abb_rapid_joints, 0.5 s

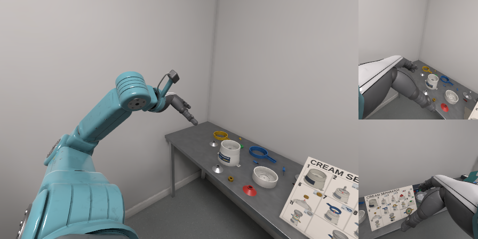R joints 94 42 -53 130 53 -106 119, 476 -139 501, 46 49 -74, 80 -60 10, 96, tips 15 -12 123, 21 106 124, 4 106 125. L joints -27 71 77 142 63 -91 106, 375 442 486, 72 -28 -63, -41 -91 -6, 96, tips 15 12 123, 21 -106 124, 4 -106 125. Torso joints 373. Base. Head 57 23. Camera 97 78 664, 49 77 -40, 84 -54 0
T_ROB_R: MoveAbsJ [93.6,41.6,-52.8,130.0,53.3,-106.0,118.9], vmax, fine, tool0;
T_ROB_R: g_MoveTo 96.0;
T_ROB_R: Set_thumb [15.0,-12.0,123.1];
T_ROB_R: Set_index [21.2,105.6,124.3];
T_ROB_R: Set_middle [4.0,106.3,125.3];
T_ROB_L: MoveAbsJ [-26.9,71.0,76.5,141.7,62.7,-90.9,106.1], vmax, fine, tool0;
T_ROB_L: g_MoveTo 96.0;
T_ROB_L: Set_thumb [15.1,11.9,123.1];
T_ROB_L: Set_index [21.2,-105.6,124.3];
T_ROB_L: Set_middle [4.1,-106.1,125.3];
Set_torso [372.6];
Set_base [0.0,0.0,0.0];
Set_head [57.4,23.5];

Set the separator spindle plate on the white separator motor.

T_ROB_R: MoveAbsJ [100.9,53.6,-57.2,128.5,65.0,-104.8,120.5], vmax, fine, tool0;
T_ROB_L: MoveAbsJ [-26.9,71.1,76.5,141.7,62.7,-91.0,106.1], vmax, fine, tool0;
